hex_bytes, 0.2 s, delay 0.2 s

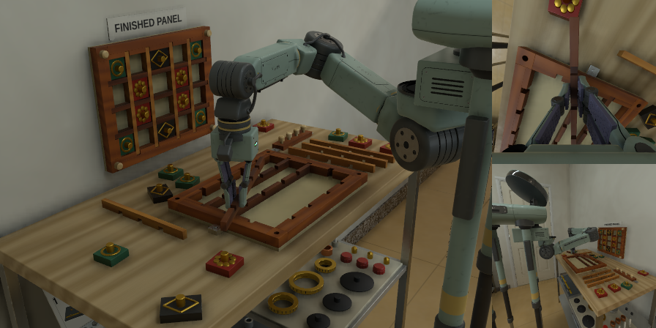R -33 472 977, -1 100 1, -97 -1 24, 11. Base. Camera 548, -1 38 93, 100 3 0

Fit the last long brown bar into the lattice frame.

69B70E8138087FA9BDFFF800800800
